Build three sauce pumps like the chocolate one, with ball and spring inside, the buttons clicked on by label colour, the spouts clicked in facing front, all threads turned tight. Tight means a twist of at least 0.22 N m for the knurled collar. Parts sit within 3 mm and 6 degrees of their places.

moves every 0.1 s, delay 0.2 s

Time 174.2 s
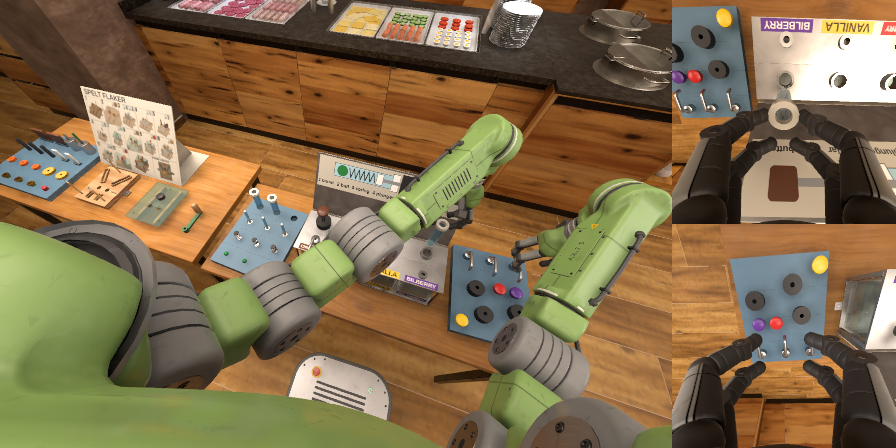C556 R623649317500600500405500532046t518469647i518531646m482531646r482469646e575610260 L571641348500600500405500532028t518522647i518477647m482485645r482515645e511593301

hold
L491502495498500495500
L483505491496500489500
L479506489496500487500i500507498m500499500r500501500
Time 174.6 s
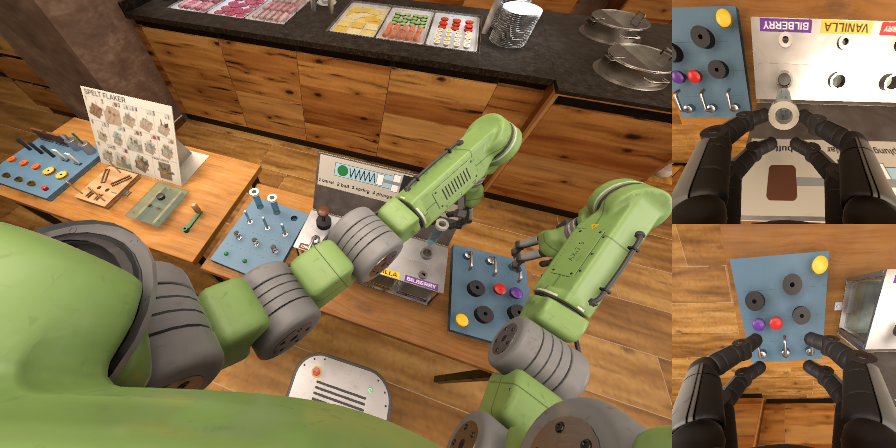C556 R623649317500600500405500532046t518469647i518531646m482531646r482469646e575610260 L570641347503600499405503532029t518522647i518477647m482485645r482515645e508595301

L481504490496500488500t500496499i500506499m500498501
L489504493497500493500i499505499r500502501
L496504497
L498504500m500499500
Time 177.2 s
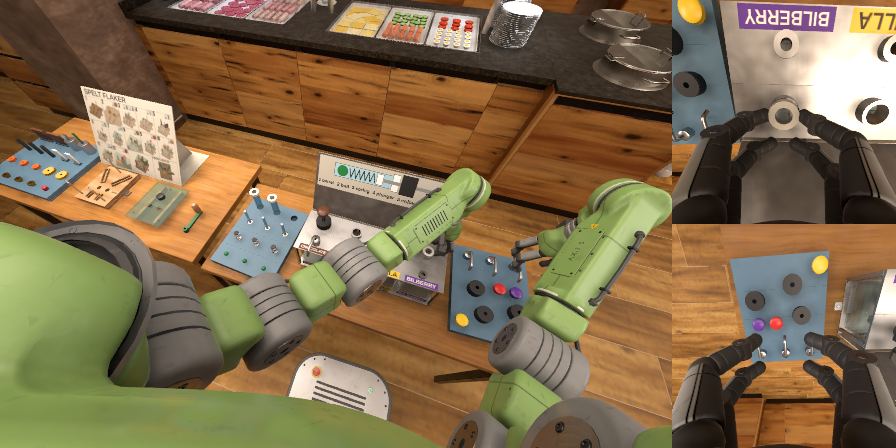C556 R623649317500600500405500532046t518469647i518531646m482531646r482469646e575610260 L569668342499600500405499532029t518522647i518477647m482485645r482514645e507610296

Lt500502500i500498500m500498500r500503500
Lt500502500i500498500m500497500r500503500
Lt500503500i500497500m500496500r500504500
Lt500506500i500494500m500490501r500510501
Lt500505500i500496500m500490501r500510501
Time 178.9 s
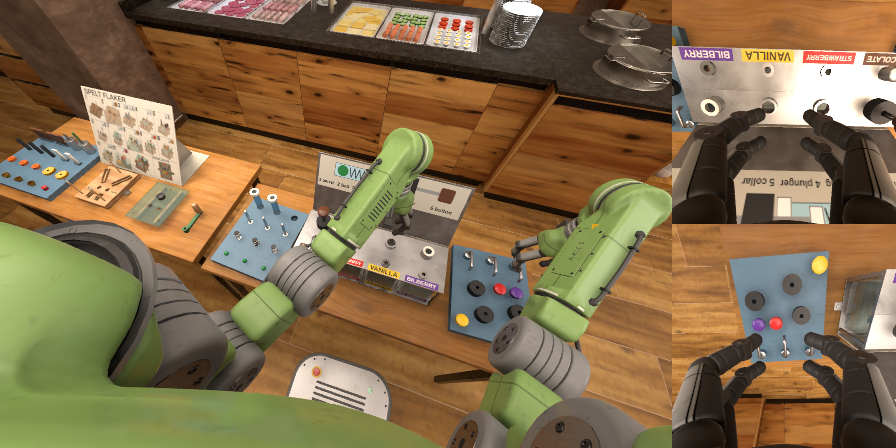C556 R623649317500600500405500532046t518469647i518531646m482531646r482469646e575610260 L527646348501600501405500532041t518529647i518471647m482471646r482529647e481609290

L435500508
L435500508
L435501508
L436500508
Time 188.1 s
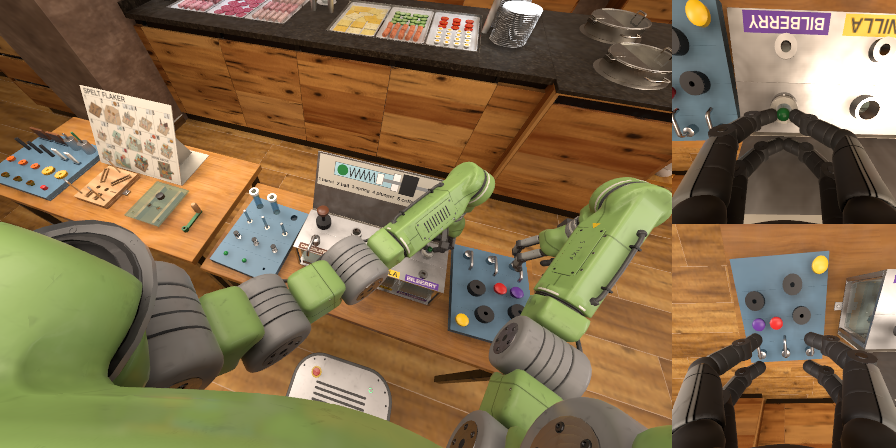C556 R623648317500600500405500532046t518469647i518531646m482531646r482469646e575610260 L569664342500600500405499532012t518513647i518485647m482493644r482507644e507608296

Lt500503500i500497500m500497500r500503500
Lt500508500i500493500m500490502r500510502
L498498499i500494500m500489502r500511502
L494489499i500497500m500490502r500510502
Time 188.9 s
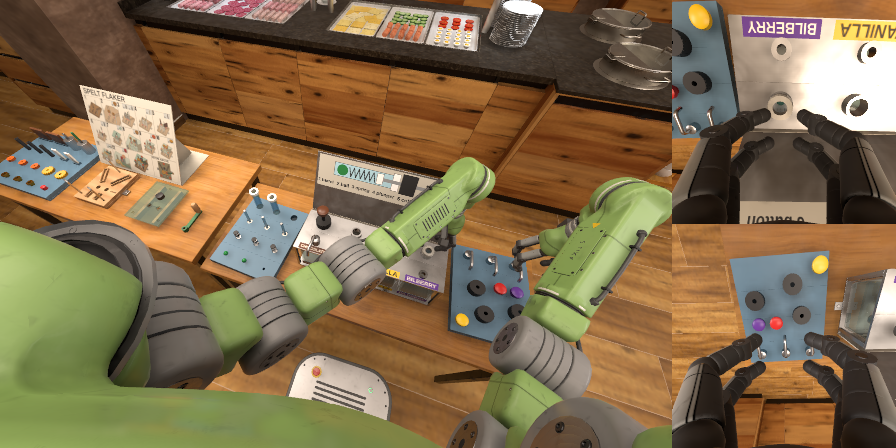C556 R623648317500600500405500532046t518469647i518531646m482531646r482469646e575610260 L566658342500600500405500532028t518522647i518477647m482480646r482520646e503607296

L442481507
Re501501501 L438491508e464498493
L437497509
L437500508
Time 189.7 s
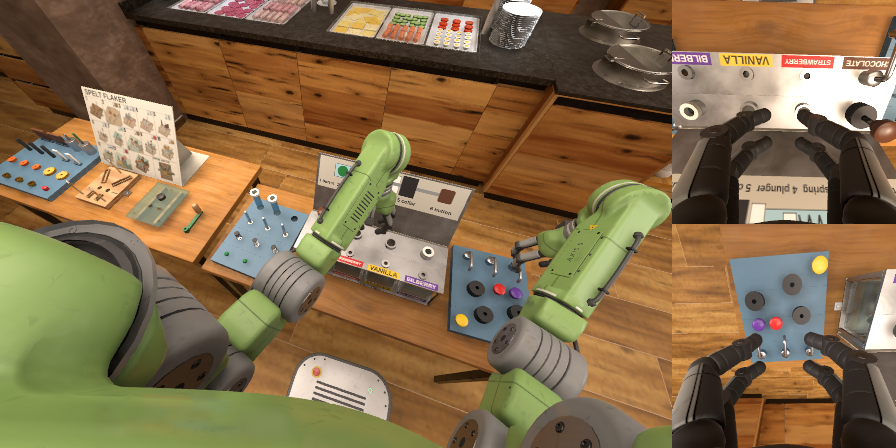C556 R623650317500600500405500532046t518469647i518531646m482531646r482469646e576611261 L517648349501600501405500532028t518522647i518478647m482478646r482522646e474609288

L436500508
L436502508
L438506508
L444519507
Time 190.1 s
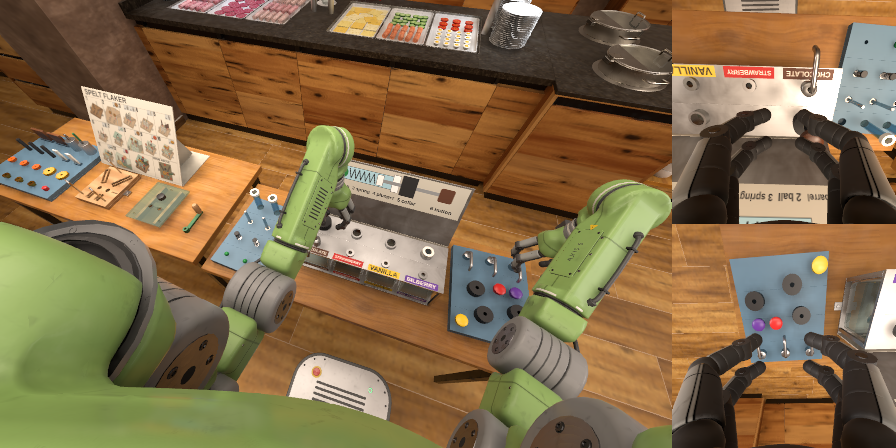C556 R623650317500600500405500532046t518469647i518531646m482531646r482469646e576611261 L490648353501600500405501532028t518522647i518478647m482478646r482522646e464609284

L450533506
L455543505
L460547505
L463550504
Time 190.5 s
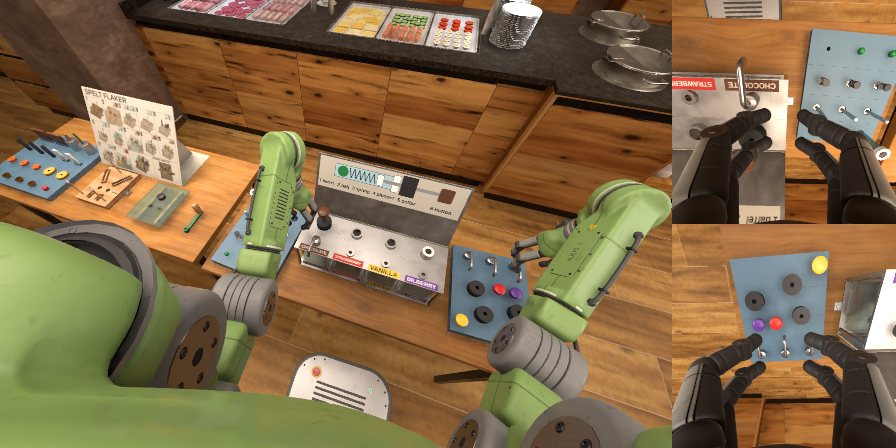C556 R623650317500600500405500532046t518469647i518531646m482531646r482469646e576611261 L467658356500600500405500532028t518522647i518478647m482478646r482522646e458616282

L466548504
L471539503
L479528502
L487517500
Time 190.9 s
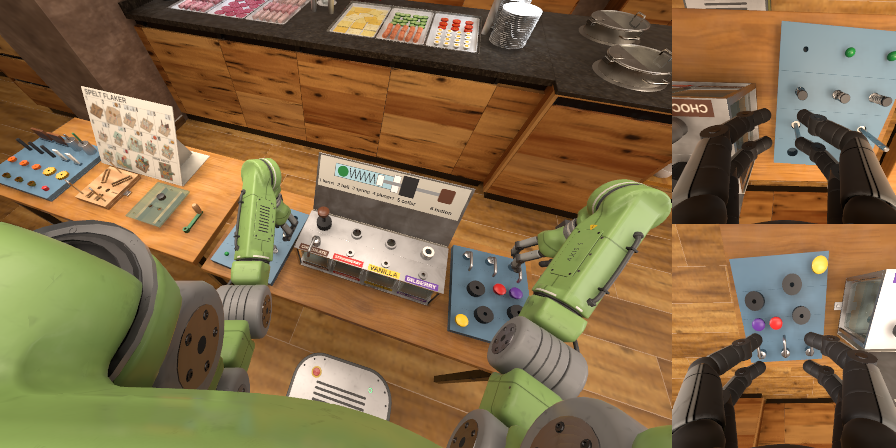C556 R623650317500600500405500532046t518469647i518531646m482531646r482469646e576611261 L452679358500600499405500532028t518522647i518478647m482478646r482522646e454625282

L494508499
L497503499
hold
hold
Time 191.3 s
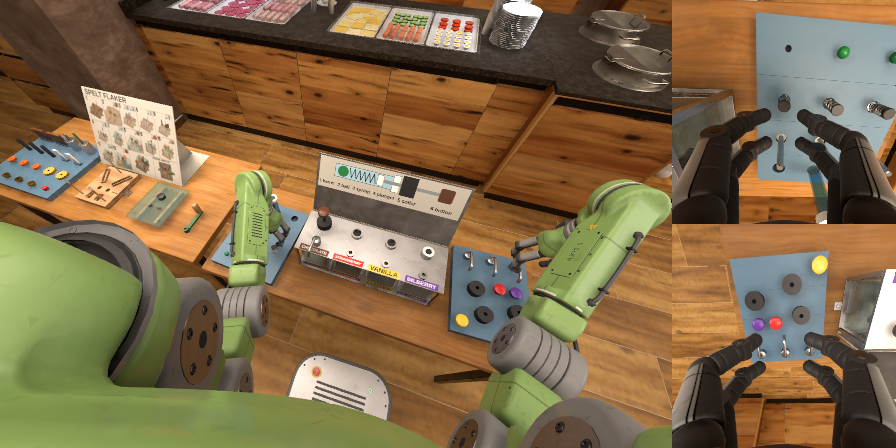C556 R623649317500600500405500532046t518469647i518531646m482531646r482469646e576611261 L447686359500600500405500532028t518522647i518478647m482478646r482522646e454626282

hold
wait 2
L501500499
hold
hold
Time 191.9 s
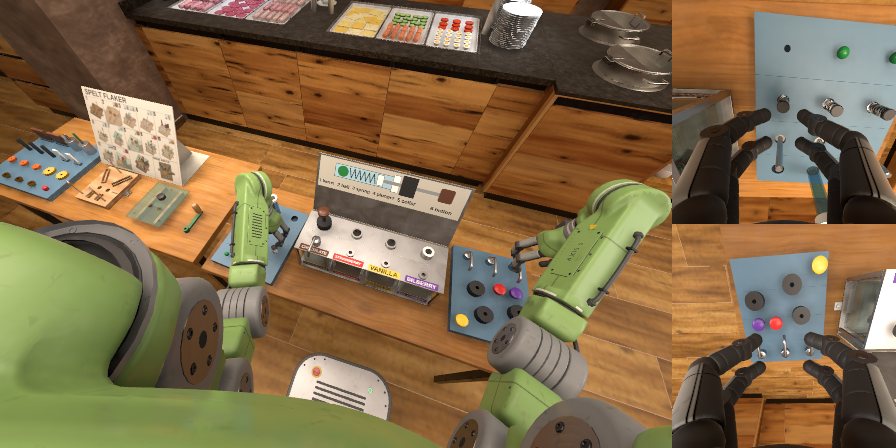C556 R623650317500600500405500532046t518469647i518531646m482531646r482469646e576611261 L447686359500600500405500532028t518522647i518478647m482478646r482522646e454627282

hold
L500507499
L500514500
L499517500
L499516499
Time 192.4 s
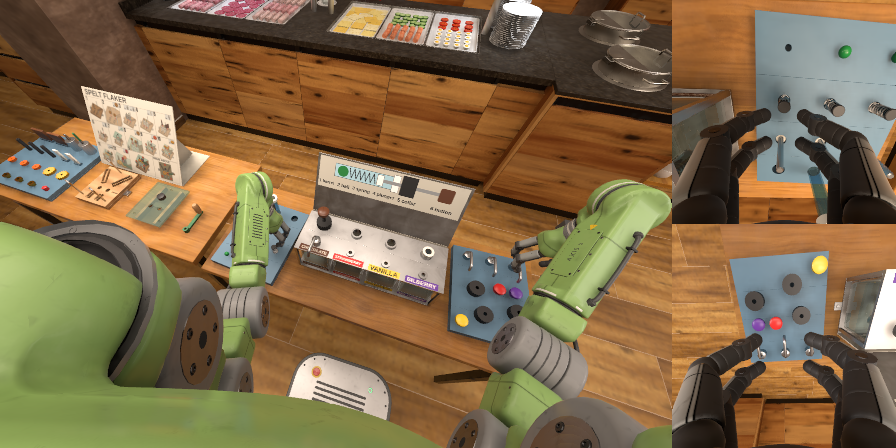C556 R623650317500600500405500532046t518469647i518531646m482531646r482469646e576611261 L447688359500600500405500532028t518522647i518478647m482478646r482522646e454628282

L499511499
L500505499
L500502499
hold
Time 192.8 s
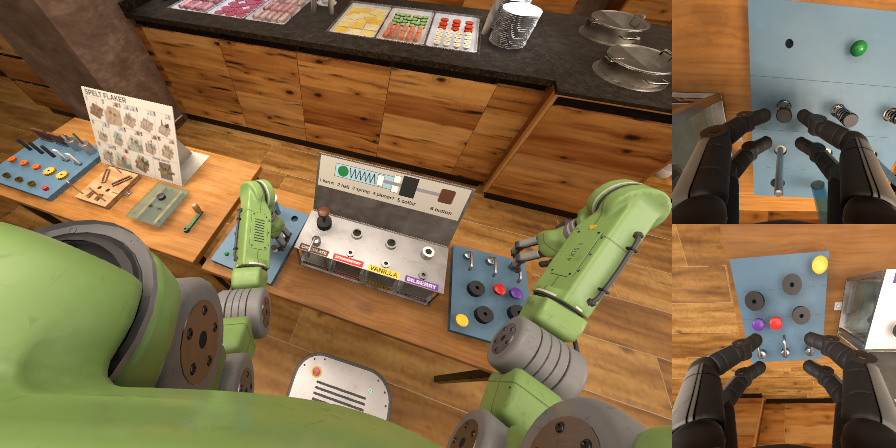C556 R623650317500600500405500532046t518469647i518531646m482531646r482469646e576611260 L447694359500600500405500532028t518522647i518478647m482478646r482522646e454629282

hold
Lt500496500i500503500m500502500r500498500
L499499500t500494500i500509500m500505500r500492500
Lt500494500i500505500r500495500
Lt500494500i500505500m500505500r500495500
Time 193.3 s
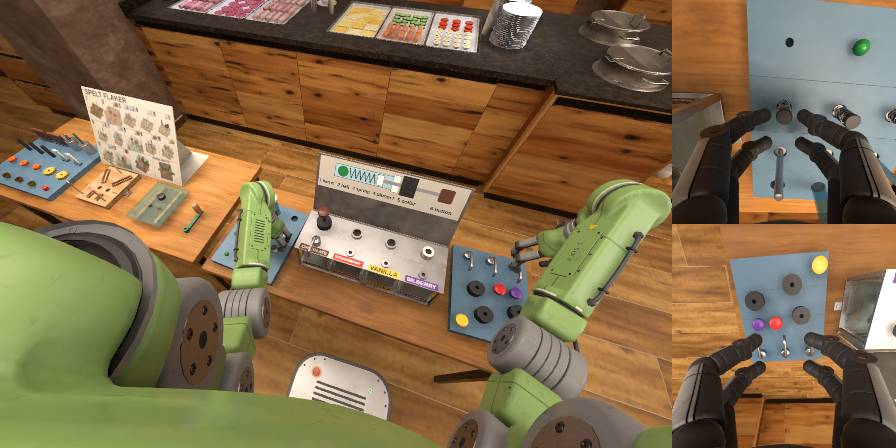C556 R623650317500600500405500532046t518469647i518531646m482531646r482469646e576611261 L447695359500600500405500532025t518520647i518479647m482479646r482521646e454629282

Lt500495500i500505500m500505500r500495500
Lt500499500i500501500m500505500
Lt500496498i500505498m500503499r500497499
Lt500492496i500512495m500508496r500492496
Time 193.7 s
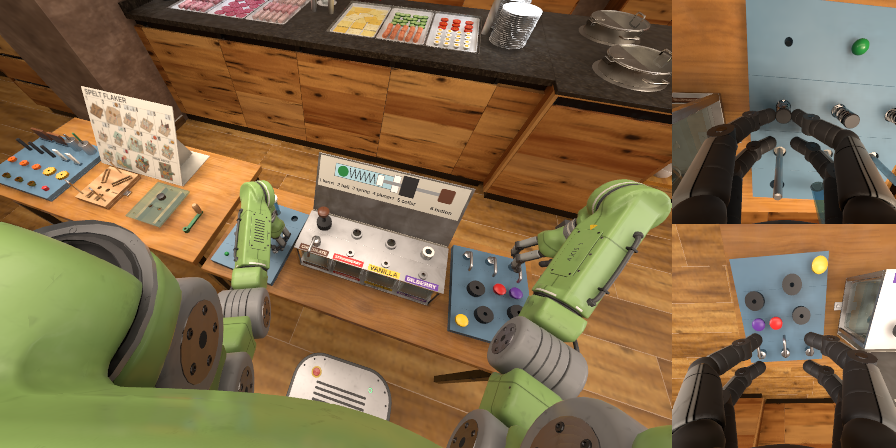C556 R623650317500600500405500532046t518469647i518531646m482531646r482469646e576611261 L447694359500600500405500532015t518514647i518484648m482485647r482514647e454629282

Lt500488495i500517493m500513494r500487494
L500498499t500488495i500518493
L500489499t500488495r500492496
L502478499i500518493m500507497r500493497
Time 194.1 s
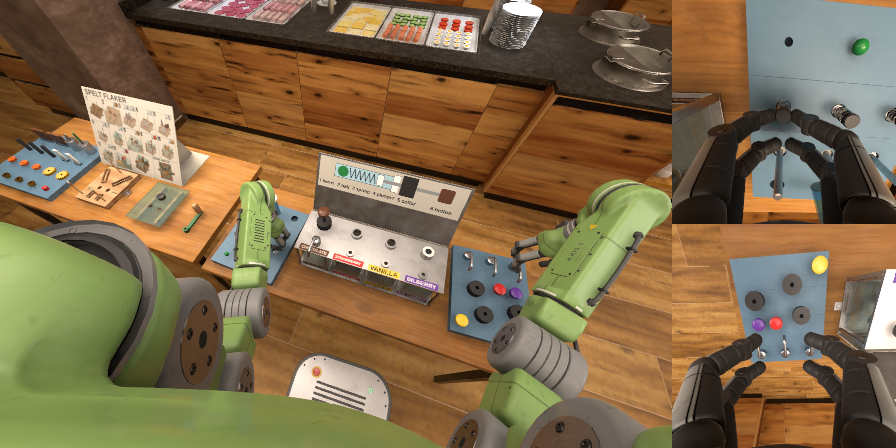C556 R623650317500600500405500532046t518469647i518531646m482531646r482469646e576611261 L447695359500600500405500532012t518513646i518485647m482493643r482506643e454629282

L511466498
L521456497
L529450496
L533447496
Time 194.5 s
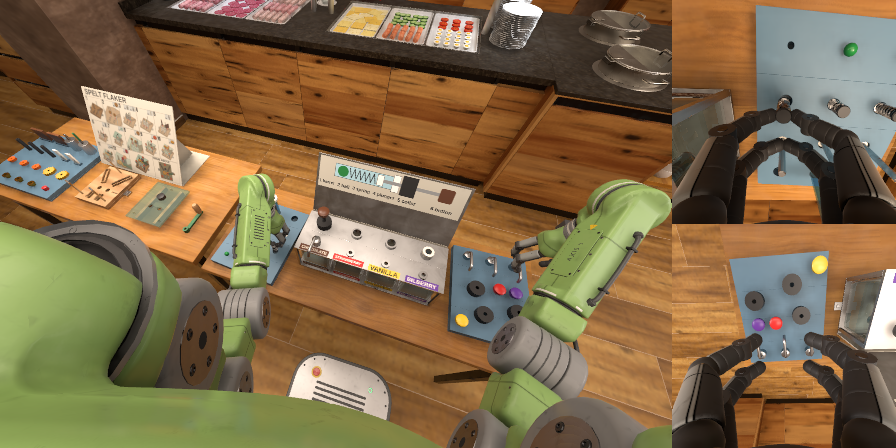C556 R623649317500600500405500532046t518469647i518531646m482531646r482469646e576611260 L451683359500600501405499532012t518513646i518485647m482494643r482506643e455625281

L535446496
L536446496
L541451495
L547459495
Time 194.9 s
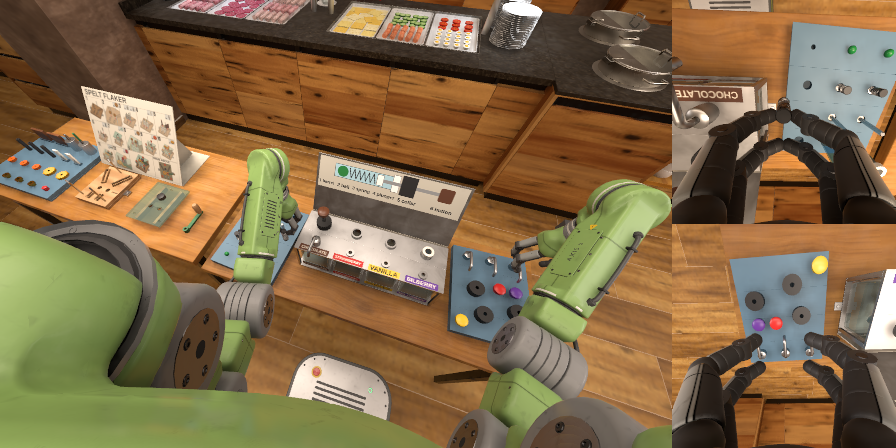C556 R623650317500600500405500532046t518469647i518531646m482531646r482469646e576611261 L465660358499600501405499532012t518513646i518485647m482494643r482506643e458616283

L554474494
L561489493
L563499493e523498511
L563504494e524498511
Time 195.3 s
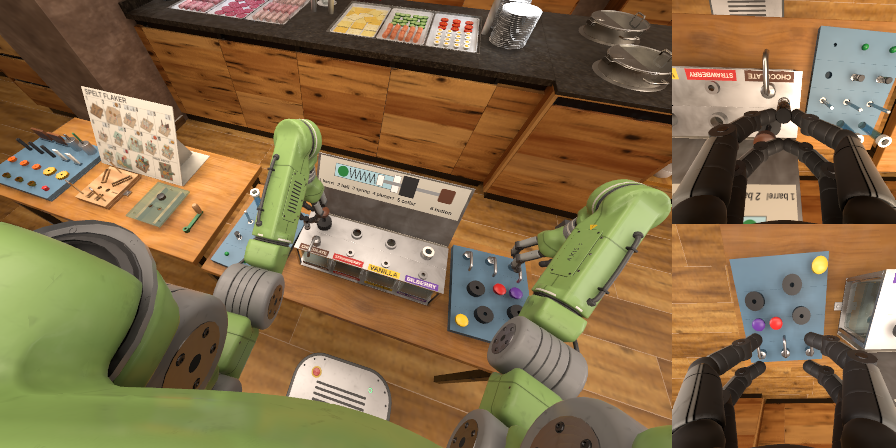C556 R623649317500600500405500532046t518469647i518531646m482531646r482469646e576611261 L487646356499600500405499532012t518513646i518485647m482494643r482506643e466609287

L563506494e526497512
L563507493e528498510
Re500496500 L563508493
L563508493
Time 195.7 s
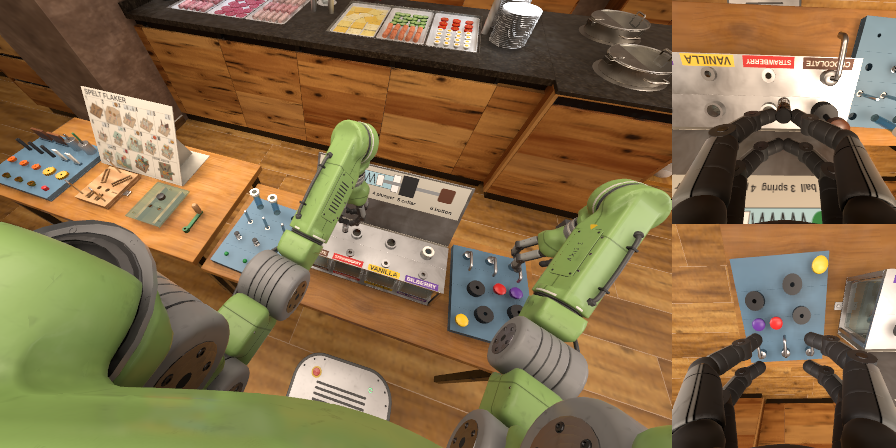C556 R623649317500600500405500532046t518469647i518531646m482531646r482469646e575611261 L515647353499600500405499532012t518513646i518485647m482494643r482506643e477607291

L563508494
L562508494
L562508494
L560508494
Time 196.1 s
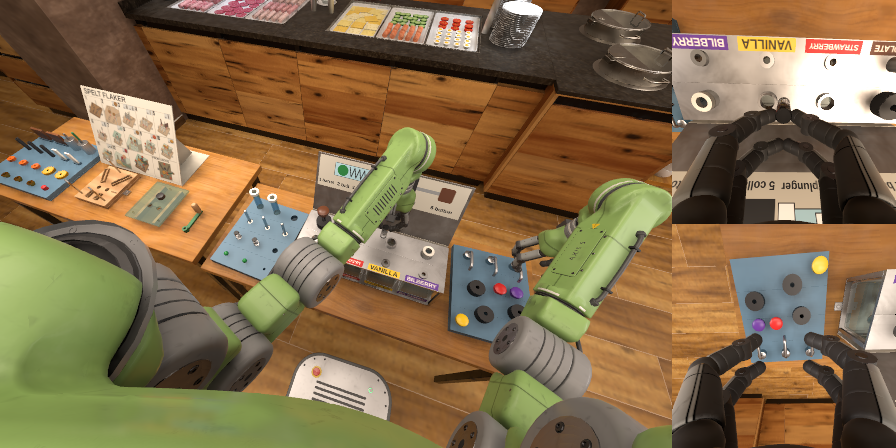C556 R623649317500600500405500532046t518469647i518531646m482531646r482469646e575610260 L543650350498600500405498532012t518513646i518485647m482494643r482506643e494606297

L550506495
L537504496
L521502497
L509500499
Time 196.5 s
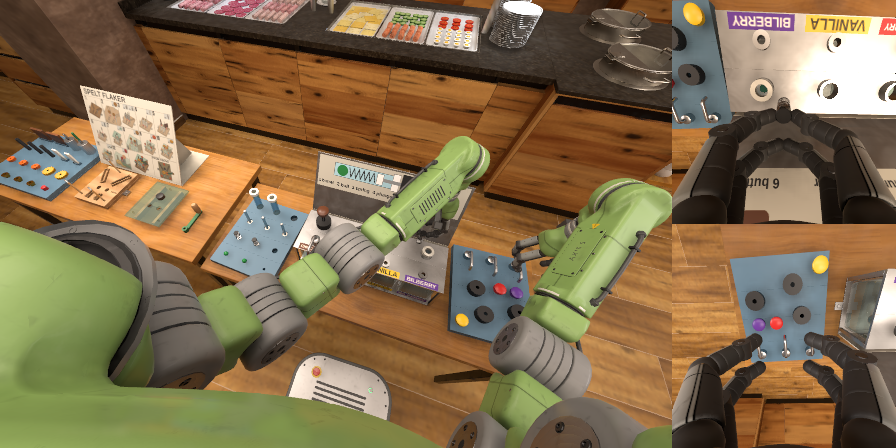C556 R623649316500600500405500532046t518469647i518531646m482531646r482469646e575610260 L567654348498600500405498532012t518513646i518485647m482494643r482506643e508600300

L502500500
hold
L498500499500500499500
hold
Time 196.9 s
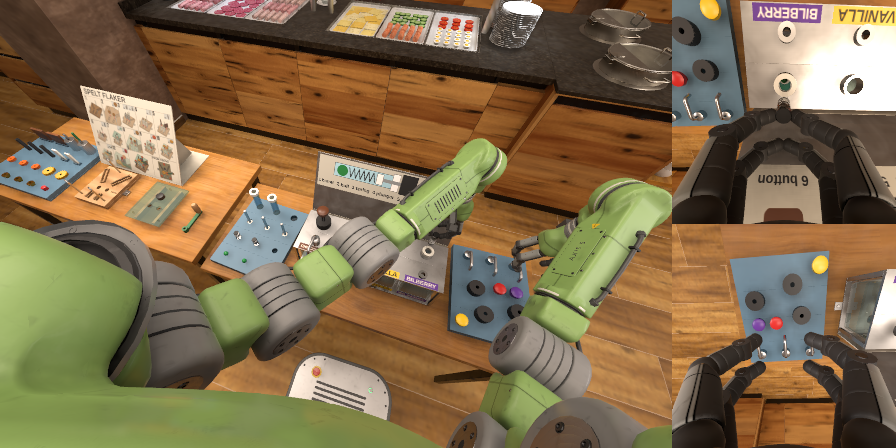C556 R623649317500600500405500532046t518469647i518531646m482531646r482469646e575610260 L571654347499600500405499532012t518513646i518485647m482494643r482506643e510600301

L498499499500500498500
L493500496498500492500
L487501492495500486500
L484502489494500483500
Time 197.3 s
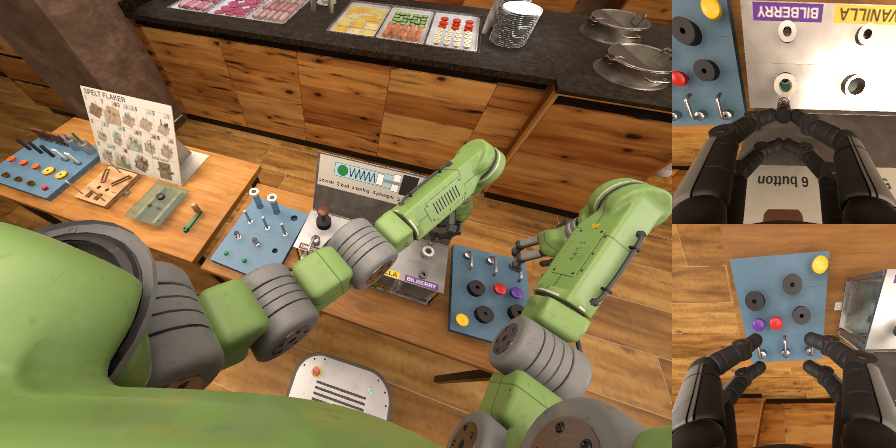C556 R623649316500600500405500532046t518469647i518531646m482531646r482469646e575610260 L571654347502600500405502532012t518513646i518485647m482494643r482506643e507603300

L486503490494500484500
L492504494496501490500
L498504498
L499503499
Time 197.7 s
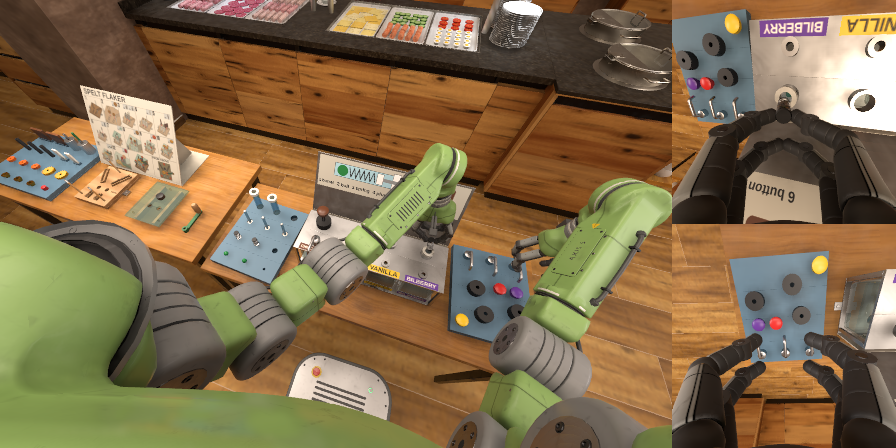C556 R623649317500600500405500532046t518469647i518531646m482531646r482469646e575610260 L567656343525596492409526531012t518513646i518485647m482494643r482506643e496614297

L497501500500500502500
L500500499503499508500
L505499497505500514500
L508499496506500517500
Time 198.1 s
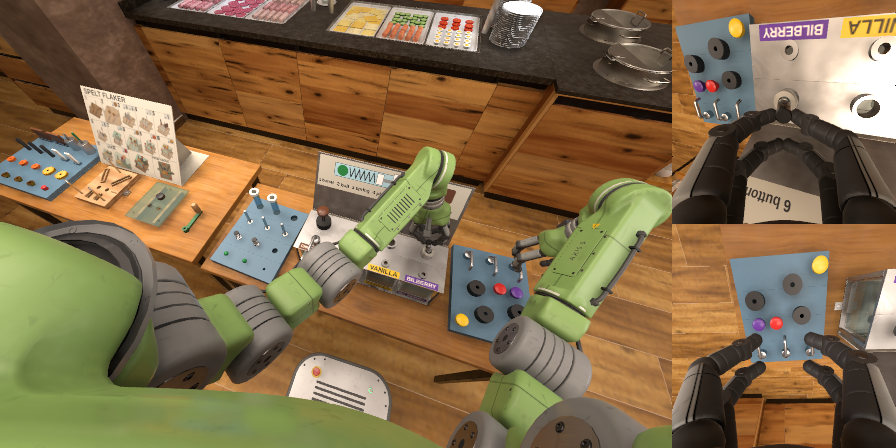C556 R623649317500600500405500532046t518469647i518531646m482531646r482469646e575610260 L566657343524597491408525532012t518513646i518485647m482494643r482506643e497613297

L508501496506500516500
L505506496504500510500
L500511497
L498513498
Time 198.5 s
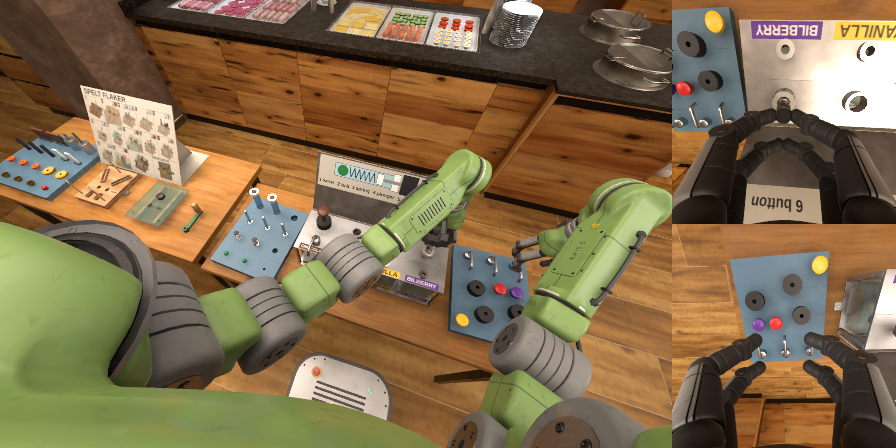C556 R623649317500600500405500532046t518469647i518531646m482531646r482469646e575610260 L569658342501600499406501533012t518513646i518485647m482494643r482506643e507606297

L497512499
L498507499
L499504499
hold
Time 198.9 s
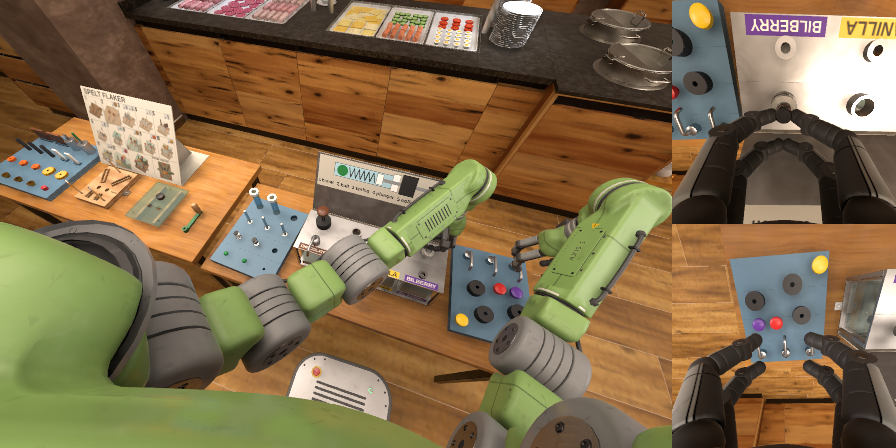C556 R623649317500600500405500532046t518469647i518531646m482531646r482469646e575610260 L569663342500600500405500533012t518513646i518485647m482494643r482506643e507608296

hold
hold
hold
hold
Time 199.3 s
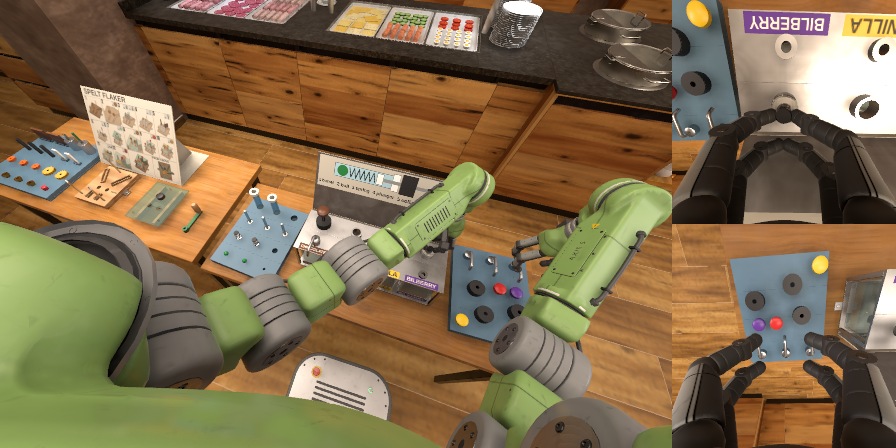C556 R623649317500600500405500532046t518469647i518531646m482531646r482469646e575610260 L569664342500600500405500533012t518513646i518485647m482494643r482506643e507608296

hold
L498499499
L497499499
hold
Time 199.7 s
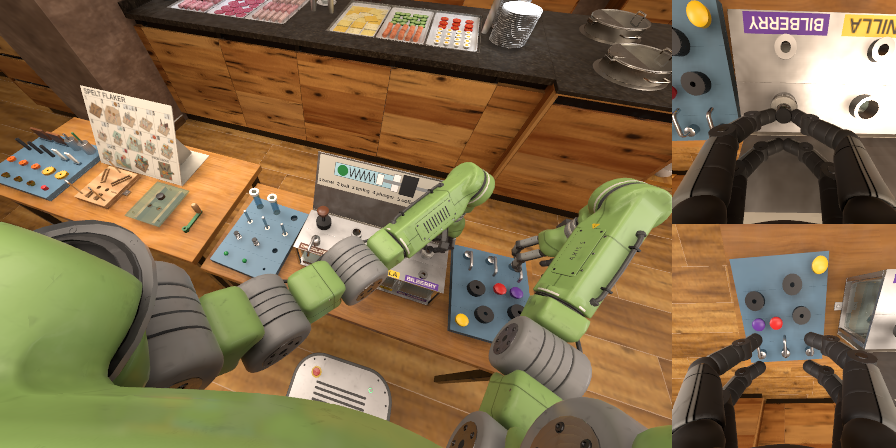C556 R623649317500600500405500532046t518469647i518531646m482531646r482469646e575610260 L569664342500600500405500533012t518513646i518485647m482494643r482506643e507608296

hold
hold
hold
hold
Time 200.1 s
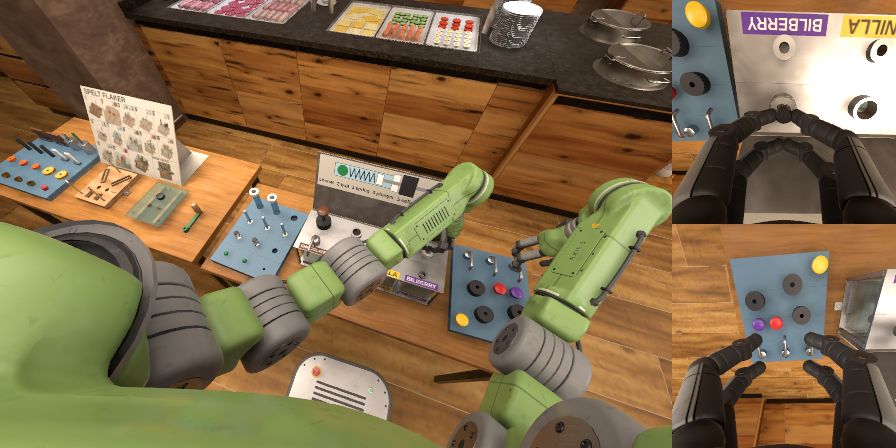C556 R623649317500600500405500532046t518469647i518531646m482531646r482469646e575610260 L569664342500600500405500533012t518513646i518485647m482494643r482506643e506608296

hold
hold
hold
Lt500494498i500510497m500504499r500496499
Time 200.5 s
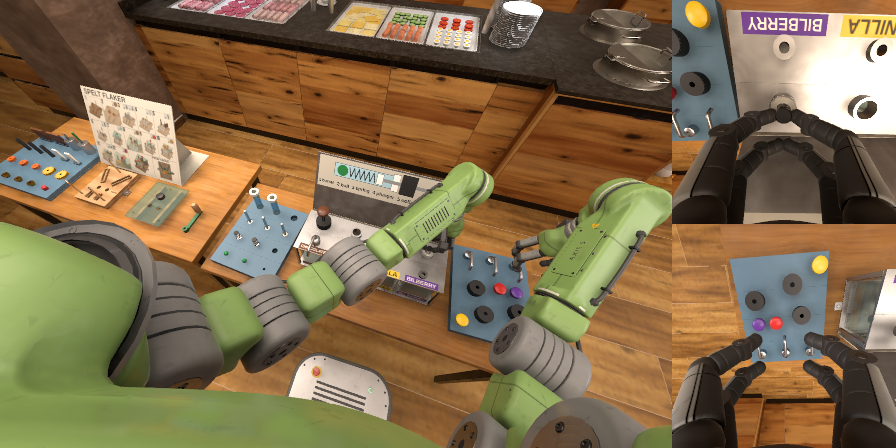C556 R623649317500600500405500532046t518469647i518531646m482531646r482469646e575610260 L569664342500600500405500533012t518513647i518485647m482494643r482506643e506608296

Lt500501500i500501500m500501500r500499500
Li500499500m500499500r500501500
Lt500501500i500498500m500498500r500502500
Lt500501500m500498500r500502500
Lt500503500i500498500m500497500r500503500
Lt500505499i500495499m500492501r500509501
L498497499t500505500i500497500m500491502r500510502
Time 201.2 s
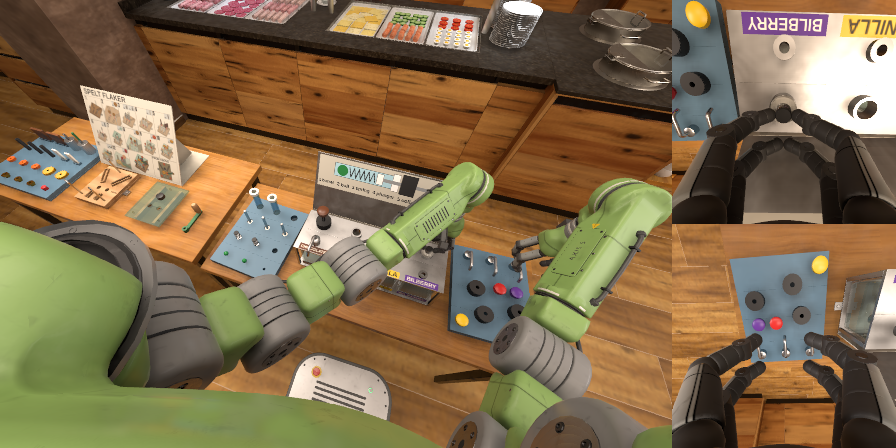C556 R623649317500600500405500532046t518469647i518531646m482531646r482469646e575610260 L569664342500600500405500533017t518516647i518483647m482491644r482508644e506608296

L493489501t500503500i500498500m500491502r500509502
L486479503m500494502r500506502
L471471507r500504501
L457465512m500498501
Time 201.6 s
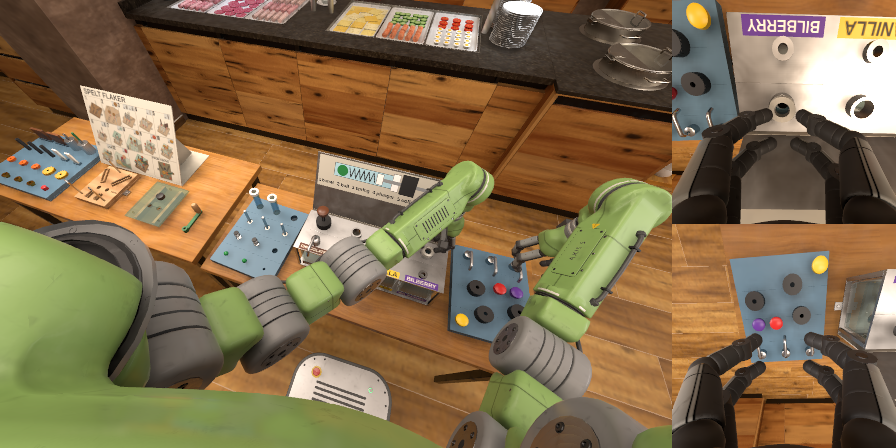C556 R623649317500600500405500532046t518469647i518531646m482531646r482469646e575610260 L567661342500600500405500533025t518521647i518479647m482482645r482518646e505608296

L448465514
L444469515
L441477517
L439485518
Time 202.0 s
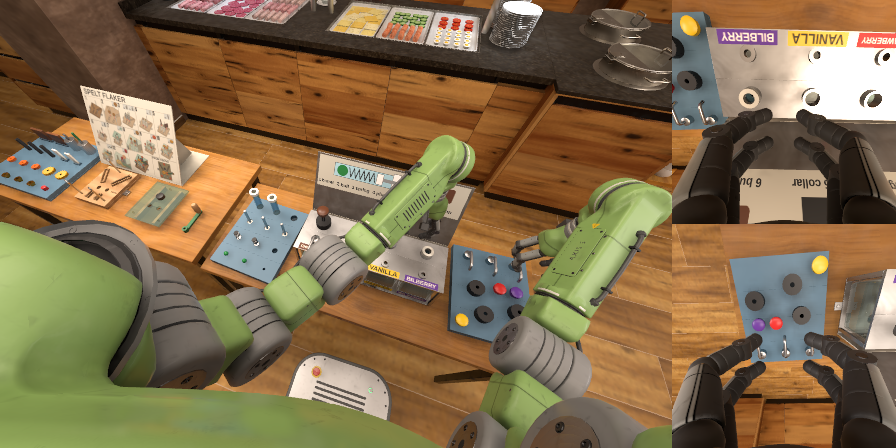C556 R623649317500600500405500532046t518469647i518531646m482531646r482469646e575609260 L549647348501600501405501533025t518521647i518479647m482480647r482521646e493605296

L437492518
L436497518
L436500518
L435501518
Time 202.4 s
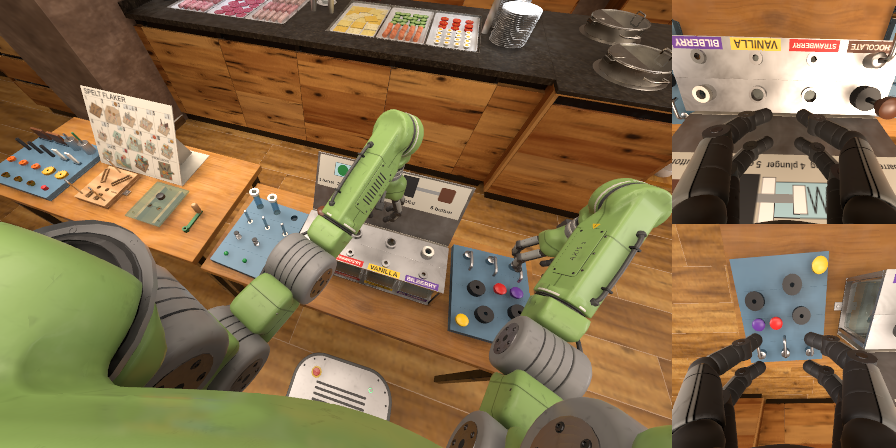C556 R623649317500600500405500532046t518469647i518531646m482531646r482469646e575610260 L523641356501600501405501533025t518521647i518479647m482480647r482521646e479604295

L436502518
L436505518
L438513517
L442522516
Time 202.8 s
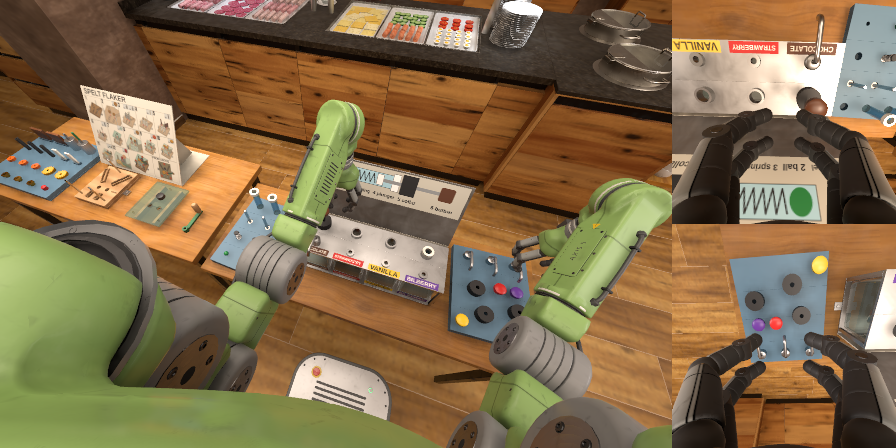C556 R623649317500600500405500532046t518469647i518531646m482531646r482469646e575610260 L495642364501600500405501533025t518521647i518479647m482480647r482521646e468604296

L448533515
L453541513
L458547511
L462549510
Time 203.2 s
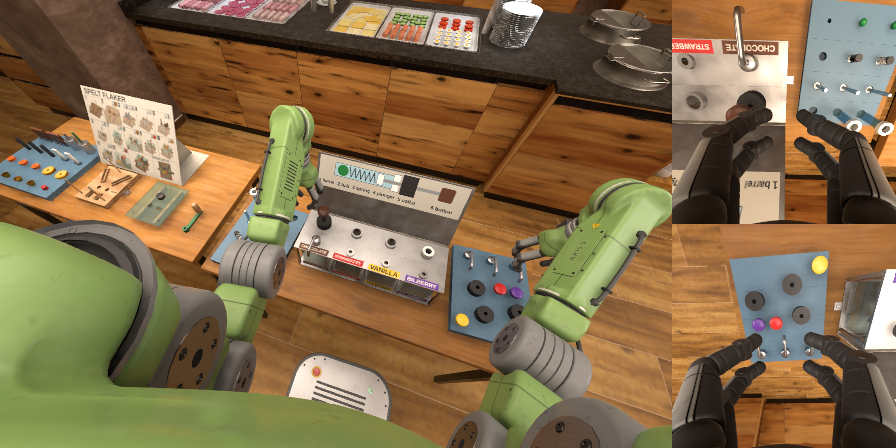C556 R623649317500600500405500532046t518469647i518531646m482531646r482469646e576610260 L472653371500600500406501533025t518521647i518479647m482480647r482521646e460612298

L470542508
L478531506
L486518503
L493509501
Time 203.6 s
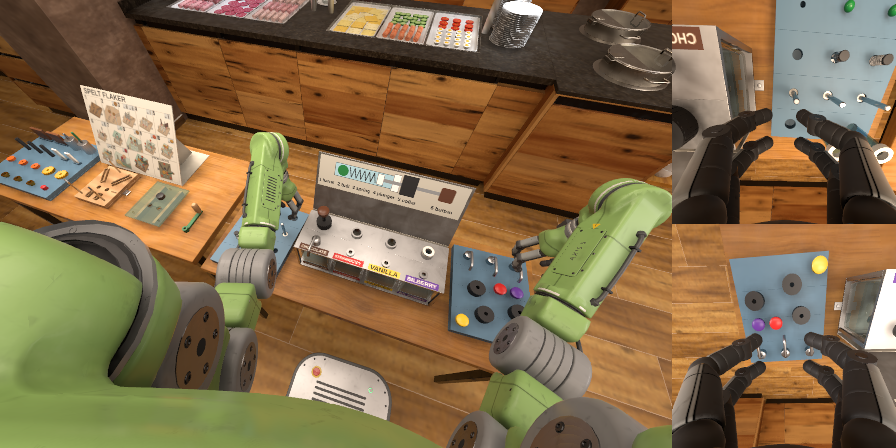C556 R623649316500600500405500532046t518469647i518531646m482531646r482469646e576610260 L457672376500600499406501533025t518521647i518479647m482480647r482521646e456619299

hold
hold
hold
hold
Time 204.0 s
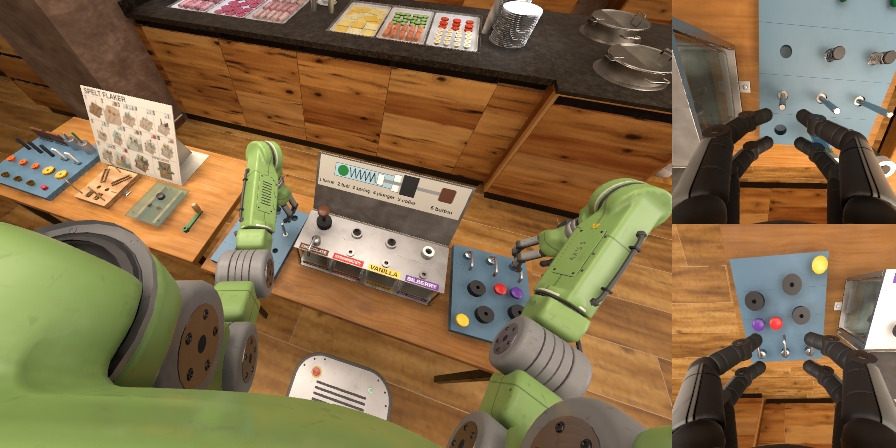C556 R623649316500600500405500532046t518469647i518531646m482531646r482469646e576610260 L454676376500600500405500533025t518521647i518479647m482480647r482521646e455620299

hold
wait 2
L501500499
hold
L500499499
